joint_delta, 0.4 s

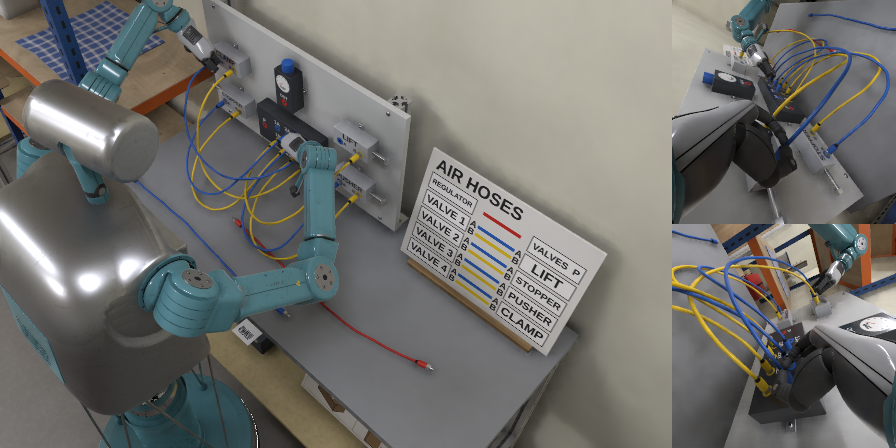R joints 61 10 -46 79 63 -55 -48, 596 51 151, 43 24 -87, 7 95 29, 0, tips 17 37 106, 19 54 108, 7 45 62. L joints 75 41 -19 63 74 -102 -85, 594 389 256, 36 12 -93, -8 99 10, 0, tips 18 -37 106, 20 -53 108, 6 -45 63. Torso joints 300. Base. Camera -201 -856 1337, 46 45 -77, 70 -72 0

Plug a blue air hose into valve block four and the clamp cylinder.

R500502502501495502502500t501511495i503490494m500500500 L499499499499499502501500t500489495i500510494m500500500 B500500500
